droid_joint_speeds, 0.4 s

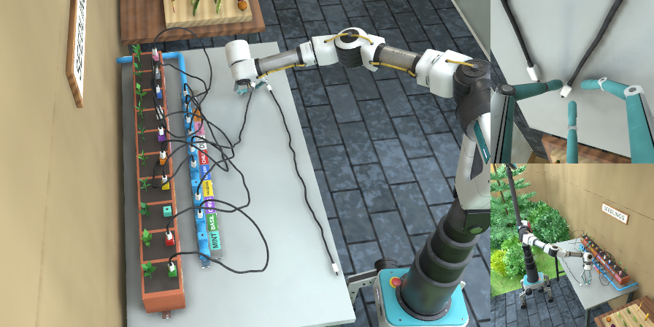R joints 76 45 -92 48 66 -84 25, 621 -655 820, -15 -43 -89, 96 -28 -3, 34, tips 0 -24 199, 19 11 199, -21 12 199. Torso joints 361. Base. Camera 652 889 2294, -1 -62 -78, -100 1 0

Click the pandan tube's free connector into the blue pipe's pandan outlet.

[0.04, 0.13, 0.24, -0.15, 0.31, 0.08, -0.26, 0.77, 0.000, 0.000, 0.000, 0.000, 0.000, 0.000, 0.000, 0.000, 0.000, 0.000, 0.000, 0.000, 0.000]
